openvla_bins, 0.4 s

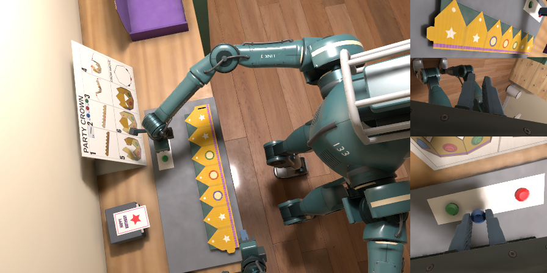R -150 24 1390, 5 29 95, -20 -93 30, 23. L 121 313 1180, -9 -38 92, -18 -90 -39, 14. Base. Camera 1379, -5 -30 -95

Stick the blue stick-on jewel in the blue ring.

175 168 108 128 128 128 33 128 128 128 128 128 128 31 128 128 128
